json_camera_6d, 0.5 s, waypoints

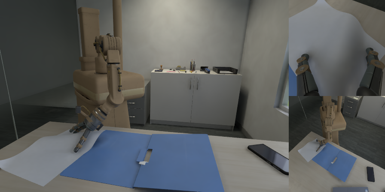R -276 174 680, -69 71 -12, -43 -27 86, 106, tips 0 -73 117, 10 71 118, -10 74 116. Camera 1107, 1 -97 -26
{"arm": {"position": [-0.276, 0.174, 0.680], "rotation": [-0.583, -0.644, -0.495, -0.428, -0.274, 0.861], "gripper": 0.106, "thumb": [0.000, -0.073, 0.117], "index": [0.010, 0.071, 0.118], "middle": [-0.010, 0.074, 0.116]}}

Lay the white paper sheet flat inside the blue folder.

{"arm": {"position": [-0.264, 0.176, 0.681], "rotation": [-0.579, -0.638, -0.507, -0.478, -0.239, 0.845], "gripper": 0.106, "thumb": [0.000, -0.080, 0.111], "index": [0.010, 0.079, 0.113], "middle": [-0.010, 0.080, 0.112]}}
